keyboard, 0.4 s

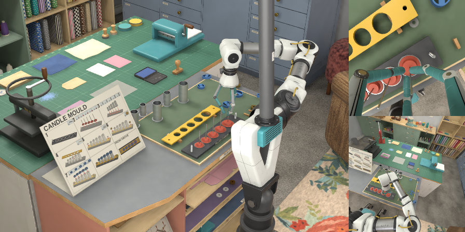R 245 1326 2044, -1 100 0, 98 1 -19, 11, tips 0 -11 199, 10 7 200, -11 7 200. Base. Camera 2275, 0 55 83, 100 -1 0

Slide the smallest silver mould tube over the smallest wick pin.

> a79 r28 w21 e3 z39 thumb 0 -16 0 index 13 7 0 middle -12 7 0
